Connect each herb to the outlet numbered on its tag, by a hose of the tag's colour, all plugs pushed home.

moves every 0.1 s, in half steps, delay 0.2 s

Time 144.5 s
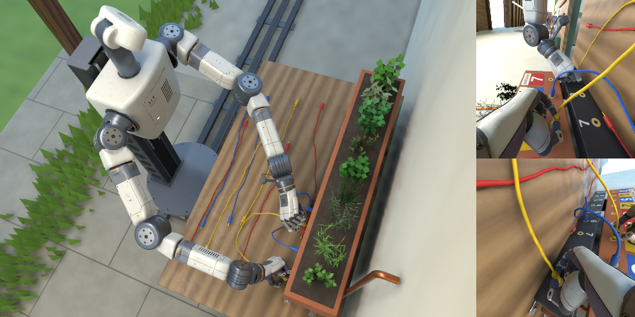C565 R504851290556570455546520587003t518534606i518558609m506545562r490543556l478542550e395805324 L521825331562566457540521589003t517466608i519443609m506454562r490457556l478458551e477789450

Rt503525484i507474476
Rt503527483i507473474m500500501
hold
R503494494500500497500t503526483i507472474r500500499
R507494493498500493500m500500499
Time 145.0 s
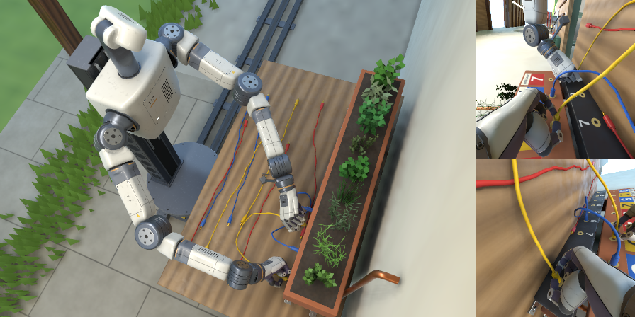C565 R504851289556570455546520587002t518535606i519558609m506545563r490543557l478542551e396805323 L521825331562566457540521589003t517466608i519443609m506454563r490457556l478458551e477789450

R508494491495500490500
R509494490495498490500
R512494489497498492500
hold
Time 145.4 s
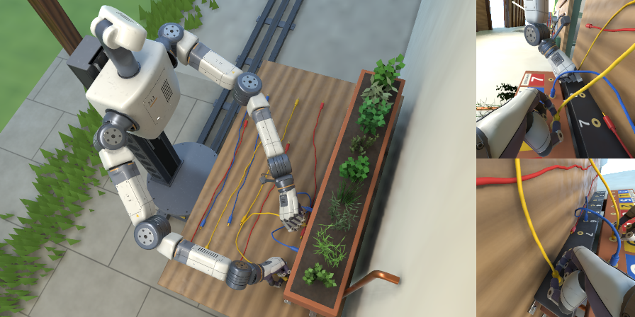C565 R504851289558567454546520587001t518536606i519559609m506545563r490543556l478542551e395806324 L520825331562566457540521589003t517466608i519443609m506454563r490457556l478458551e477789450

Rt503524485
R511492491500502497500t503526481i506472478
hold
R511490491498502496500
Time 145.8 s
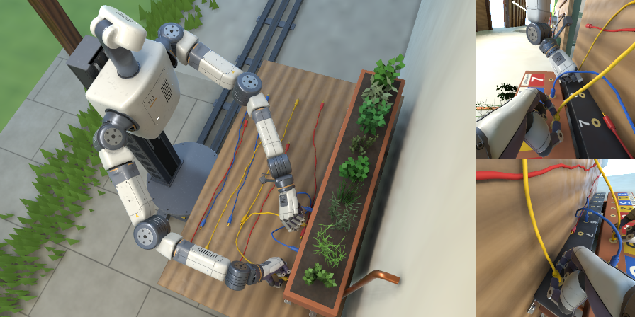C565 R504851289560565454545520587001t519536605i519559608m506545563r490543556l478542551e394807324 L520825331562566457540521589003t517466608i519443609m506454563r490457556l478458551e477789450

R511488494498500493500t503524484
R512486492497500492500
R514486491497500489500
hold
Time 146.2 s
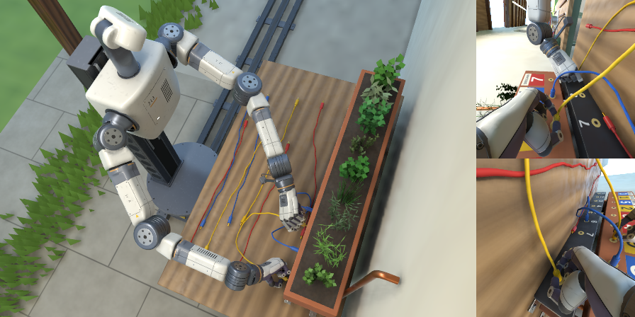C565 R504852289561564454545519587000t519537604i519559608m506545562r490543556l478542551e394807324 L520825331562566457540521589003t517466608i519443609m506454563r490457556l478458551e478789450

R514484494498500493500
hold
hold
R507488495
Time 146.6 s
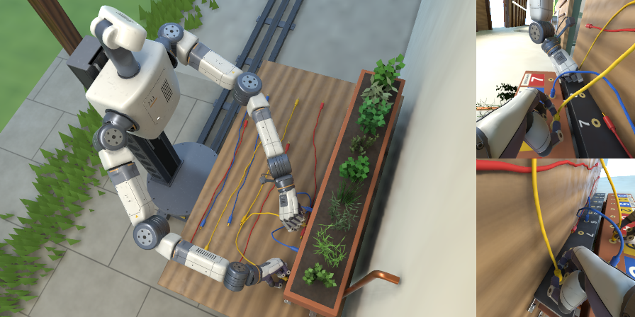C565 R505852288564561453545519587000t519538603i519559608m506545562r490543556l478542551e393808324 L520825331562566457540521589003t517466608i519443609m506454563r490457556l478458551e478789450

R501492499
R496496502
R493500505
R493500505
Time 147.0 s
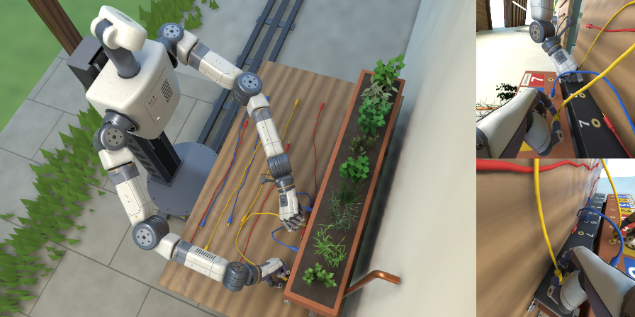C565 R504852288564560453545519587000t519538604i519559608m506545562r490543556l478542551e393808324 L520825331562566457540521589003t517466607i519443609m506454563r490457556l478458551e478789450

R495500503
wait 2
R500500500
R504500498 L501500501
R504500498
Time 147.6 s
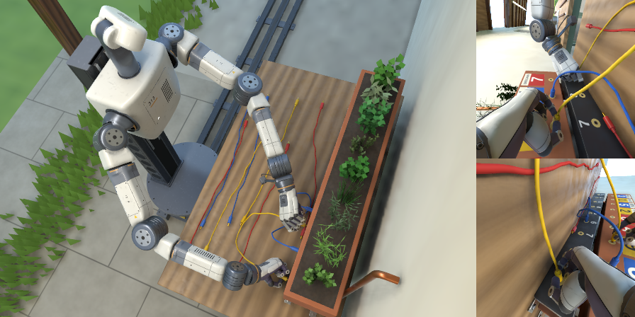C565 R504852289565560453546519587000t518538604i519559608m506545562r490543556l478542551e391809324 L520825331562566457540521589003t517466607i519443609m506454563r490457556l478458551e478789450

R504500498t502517490i504479487 Lt502480487i505525480
Rt500506497i501492496 Lt501492496i502510494
R501500499t500499500i500501500 Lt500501500i500499500
R501500499t500497500i500503500 Lt500503500i499496500
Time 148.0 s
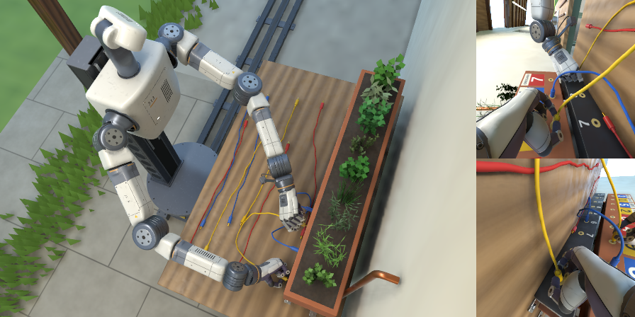C565 R504852288564560453546519587000t518538604i519558608m506545562r490543556l478542551e392809324 L520825331562566457540521589003t517467608i519443610m506454563r490457556l478458551e478789450

Rt500496501i500504500 Lt500506501i499494500
Rt499489503i499509500m500499505r500498503l501498502 Lt499511499i498487498m500501505r500502504l501502502
R497498503t499489503i498509499m500499506r500498506l500499503 L497496503t500506499i499491499m500502507r500501504l500501503
R485482511t499494501i499505499m500500506r500499504l501498505 L484482512t500502499i499495499m500502507r500502507l501502505e518488522
